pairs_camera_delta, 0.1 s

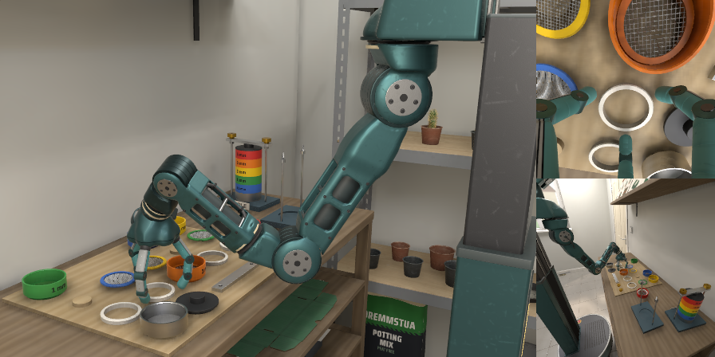R -221 209 1104, -1 97 25, 74 18 -65, 82, tips 0 -49 152, 43 25 152, -43 25 153. Base. Camera 509, 2 -97 -25

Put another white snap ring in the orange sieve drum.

position x=+0 y=+6 z=+2 grip=+1 thumb thumb_x=+0 thumb_y=+0 thumb_z=+0 index index_x=+1 index_y=+1 index_z=+0 middle middle_x=+0 middle_y=+0 middle_z=+0
